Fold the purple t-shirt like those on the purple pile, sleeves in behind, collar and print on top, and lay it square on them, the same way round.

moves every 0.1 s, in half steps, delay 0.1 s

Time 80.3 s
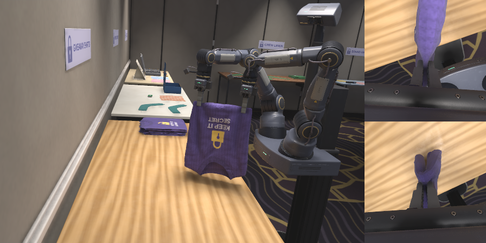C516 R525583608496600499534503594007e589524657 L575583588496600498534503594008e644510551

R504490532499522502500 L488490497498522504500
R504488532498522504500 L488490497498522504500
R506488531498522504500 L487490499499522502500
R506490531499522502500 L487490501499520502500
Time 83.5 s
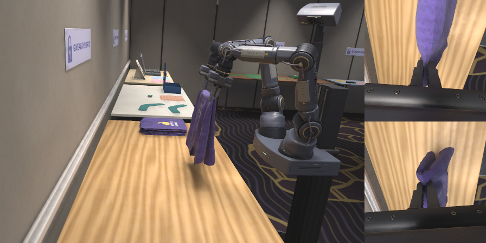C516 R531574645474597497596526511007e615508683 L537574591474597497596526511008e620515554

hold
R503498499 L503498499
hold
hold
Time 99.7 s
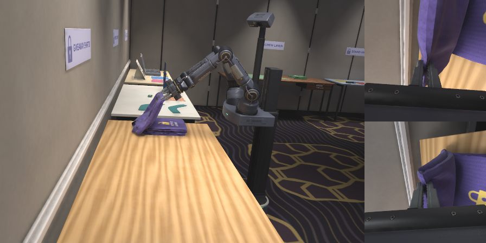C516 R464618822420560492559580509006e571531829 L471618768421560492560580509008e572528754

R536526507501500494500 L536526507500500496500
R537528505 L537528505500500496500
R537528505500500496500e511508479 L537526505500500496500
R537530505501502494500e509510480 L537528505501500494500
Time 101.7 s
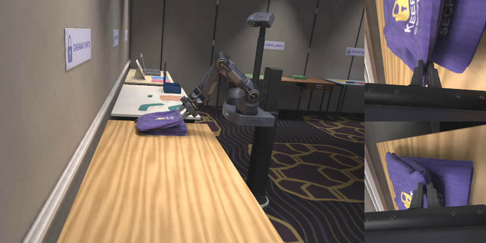C516 R500653827433574493573568510006e575542814 L507652773432573493573568510008e564540745

R532534507501500494500e497524481 L530534506501500494500
R528532506501500494500e499524482 L528532506501500494500
R524526504e496518489 L523526503
R518518503 L518518503500500496500
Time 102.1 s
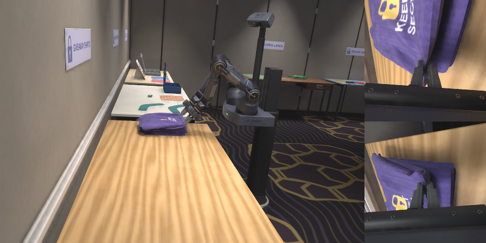C516 R506660828436576494576565510006e575546811 L512660773435576493575565510008e560544745

R510508502501500498500 L512508503
R504502502
hold
hold
hold
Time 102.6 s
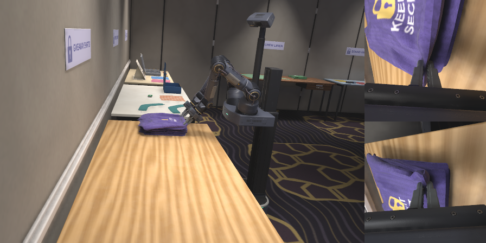C516 R507661828436577494576564510006e575547810 L513661774436577493576564510008e560545745

hold
R501498503 L502500501
R499498502 L499500502
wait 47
R506502502 L506500501
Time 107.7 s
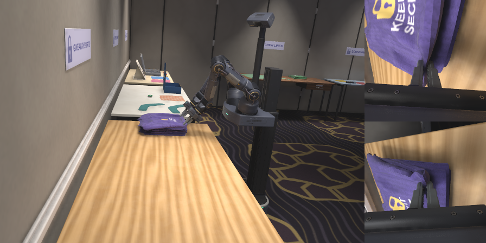C516 R506661828436577494576564510006e575547811 L513661774436577493576564510008e560545745

R510502502 L510502502
R512502503 L512504503
R512504503 L512502503
R512504503 L512502503
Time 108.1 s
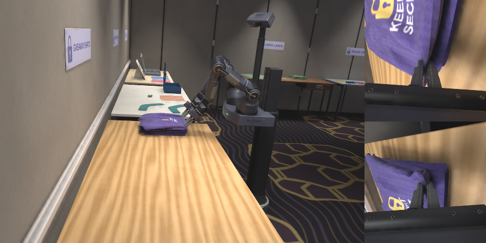C516 R508662828436577494576564510006e575548810 L515662774436577493576564510008e559546745

R512502503 L510502502
hold
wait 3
R502500501500500500518 L504498502500500500517
hold
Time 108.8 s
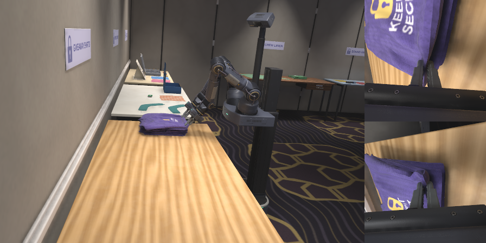C516 R509662828436577494576564510006e576548809 L516662774436577493576564510008e559547744

hold
hold
hold
hold
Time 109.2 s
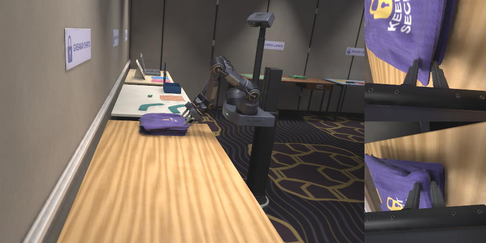C516 R509662828436577494576564510024e576548809 L516662774436577494576564510025e559547744

hold
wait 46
R507492503 L506494502
R514484504500500500503 L512486503499500502503
R519478502 L520476504
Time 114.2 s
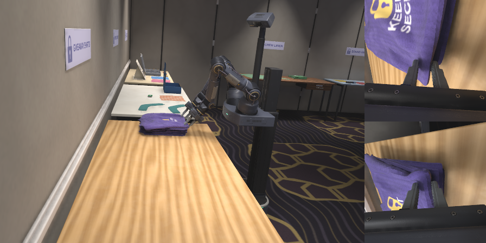C516 R510661828436577494576564510024e577547809 L517661774436577493576564510025e560546744

R523474503500500500505 L524472504500500500505
R524470504 L524470504
R524470504500500500506 L524472504500500500506
R520476504 L521476502
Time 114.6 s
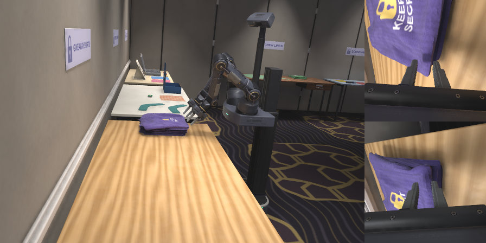C516 R515655829436577494576564510024e582540811 L522655775436577493576564510031e564540744

R514484504e516488503 L514482502
R509492504e509496499
Re503500499
L501498503
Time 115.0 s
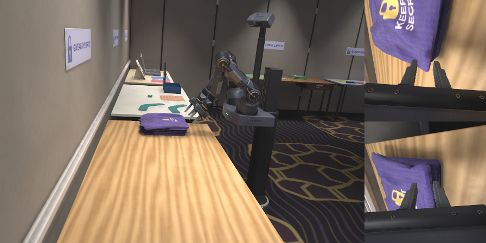C516 R517653829436577494576564510030e585539811 L524653775436577494576564510031e566538744

hold
hold
hold
R502488501503494497504 L500486500501500498504
R500476500507488494511 L499472497501500494511e530462511
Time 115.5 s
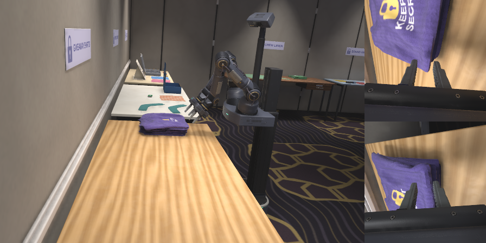C516 R517652829437577494577563512030e585537812 L524652775437577494576564511031e567536744

R499464502510482491500 L498456495500502489500
R499456502514476487510 L493448495499502487518
R496450500517474486500 L490444493500500485500
R493450501516474487507 L485444494500500485508
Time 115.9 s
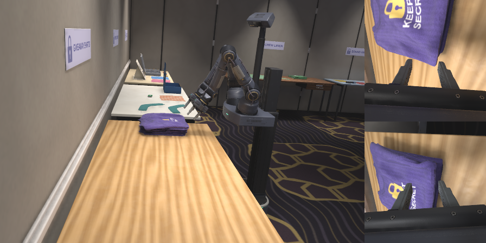C516 R517643829446584492578554531050e584524827 L522641773444583494582556510050e579523749

R493454501516476489500 L483448495501500487500
R493458501514480488500 L482454497500500489500e535474515
R493458501514480488508 L481456494500502489508e527490483
R490452502516478489500 L478452491501502487500e522498464
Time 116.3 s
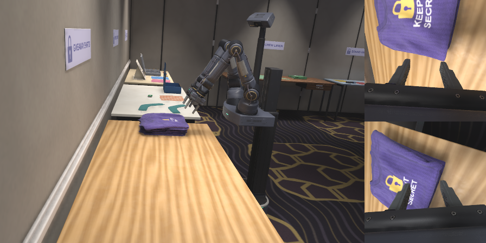C516 R515634829455589493576542550065e582516847 L518631772452587495587549510066e588517752

R488448502516474487507 L477448492500502485507e516504459
R489448500514472487500 L479452493500502485500
R490454502512472488505 L478458495502500486505
R493460501509472489500 L480464496501500487500
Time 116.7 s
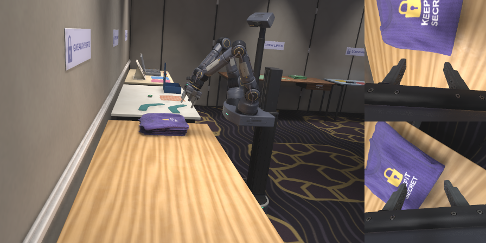C516 R512623829464593495567529569077e580514864 L512620770461592496592539510078e590518745

R492462499507470488505 L478466495501500487505
R492466499507468488500 L476468494501500487500
R490464498507468490505 L475468493501500487505
R490464498507468490500 L472468494500500489500
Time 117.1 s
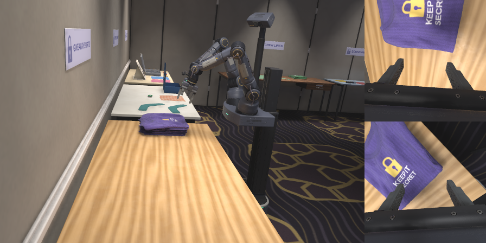C516 R510616829473596493553520583087e578514870 L507614769469595497595531510087e589520743

R489464500507470490505 L470470494502500490505
R487464501507470488500 L469468496502500490500
R486464498509468489505 L466468494501500487505
R486464498508470491500 L463468495501500487500
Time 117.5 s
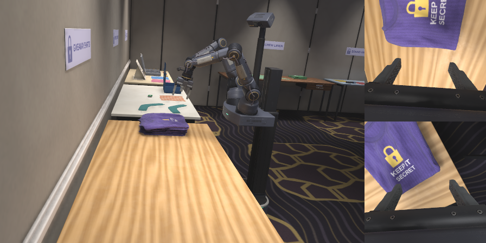C516 R507607828484599494530511595097e574517874 L499606767479598498597521510098e581524743

R485462500507470490505 L461470494500500489505
R485462500507470490500 L461470494500500489500
R483462499507468490505e469520496 L459468493500500489505
R481460498507468488500 L457468493500500489500
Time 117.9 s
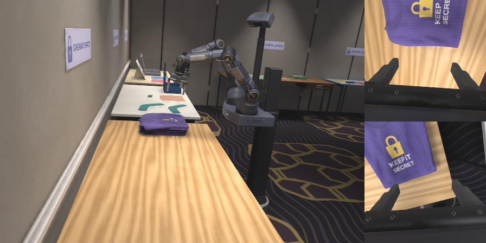C516 R503600828492600496510505599107e571518873 L491600766487599499599513510107e575528745

R484466502507474490503 L463474495502500490503
R489474500505480493500 L471480496501500492500
R494482499504486495500 L482486497500500496500
L494492499
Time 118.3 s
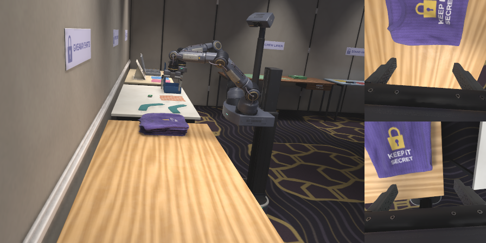C516 R499593828500600500491500600110e565523871 L483595765495600500599505510110e564537751

R502496501
hold
hold
R491506505501492503500 L498504495
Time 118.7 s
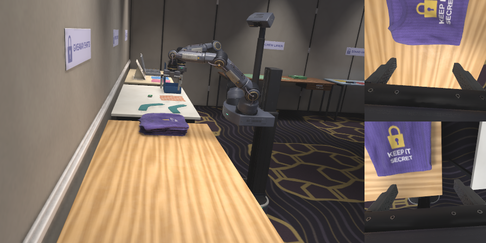C516 R499592828500600500490500600110e564523871 L483595765495600500599505510110e563538751

R479514508501484503495 L493512491499500502495
R467522512502478505500 L489520484500500504500
R458528517504472506491 L486524481500500504491
R458530517504470506500 L485526478499500506500
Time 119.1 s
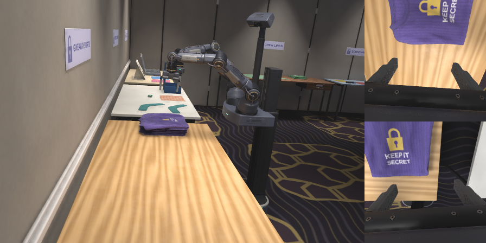C516 R492597830497600502474498597110e560526870 L480599761493600500599507510101e562540750

R455532518504468506488 L485528478499500506497
R459530515501468507500 L486526481498500504500
R460530518501468507496 L486528481498500504496
R461530516504470506500 L486528483499500506500
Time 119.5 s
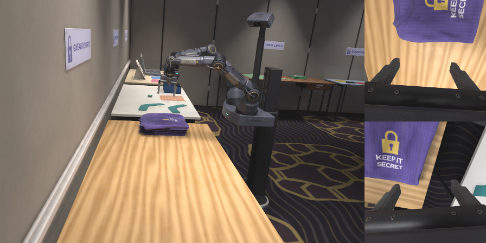C516 R482604834492600502452494587094e555532871 L476606757489599499599511510094e561543748

R461532514504470506497 L486526481499500506497
R462532512503468508500 L486528481499500506500
R464530513503470508496 L487528484499500506496
R467530512504468506500 L488530486
